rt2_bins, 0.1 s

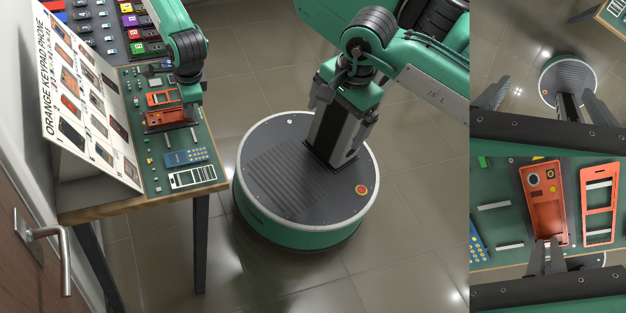R 509 -80 30, 0 -2 -100, -34 -94 2, 9. L 398 269 252, 0 0 -100, 0 -100 0, 110. Base. Camera 928 568 893, -40 -43 -81, -79 61 7

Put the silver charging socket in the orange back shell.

0 128 128 128 128 128 128 240 128 128 128 128 128 128 0 128 128 128
